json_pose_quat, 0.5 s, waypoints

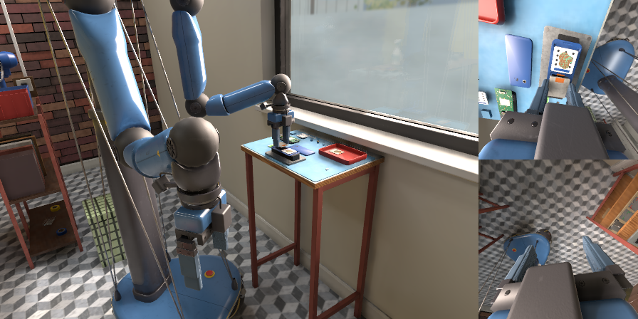R 453 -449 111, 0 0 -100, 0 -100 0, 94. L 379 308 54, 0 0 -100, -59 -81 0, 37. Base. Camera 694 -839 495, -37 84 -39, 93 38 -6
{"right": {"position": [0.453, -0.449, 0.111], "rotation": [0.000, -1.000, 0.000, 0.000], "gripper": 0.094}, "left": {"position": [0.379, 0.308, 0.054], "rotation": [0.002, -0.951, 0.309, 0.000], "gripper": 0.037}, "base": [0.000, 0.000, 0.000]}

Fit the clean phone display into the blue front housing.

{"right": {"position": [0.453, -0.450, 0.111]}, "left": {"position": [0.379, 0.307, 0.042], "gripper": 0.032}}
